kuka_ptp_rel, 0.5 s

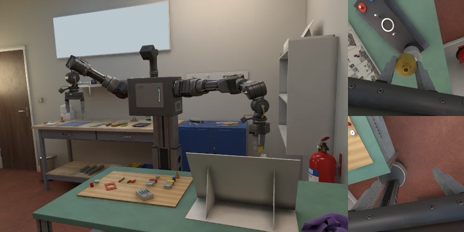R joints 140 46 -130 115 -76 29 151, 454 -364 391, 0 0 -100, 0 -100 0, 110. L joints 106 71 -121 49 -81 15 127, 408 749 212, 0 -1 -100, -86 52 -1, 39. Torso joints 874. Base. Camera 1714 855 557, -91 -39 -14, -39 92 -4

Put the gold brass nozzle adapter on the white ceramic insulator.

R: PTP_REL {A1 0.08, A2 0.07, A3 0.03, A4 0.17, A5 -0.02, A6 -0.01, A7 0.10}
L: PTP_REL {A1 -3.33, A2 -0.11, A3 0.56, A4 -4.11, A5 1.64, A6 2.07, A7 1.91}
L: GRIP(29.4)
